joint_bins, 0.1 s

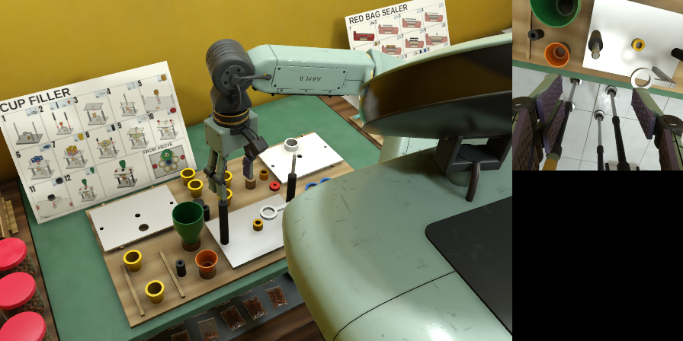R joints 49 116 -59 121 -52 100 -117, 531 122 246, 0 -1 -100, 33 -94 1, 64. Torso joints 616. Base. Camera -91 338 864, 68 -29 -67, -38 -93 2

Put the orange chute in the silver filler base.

113 122 124 131 121 128 136 137 127 128 128 128
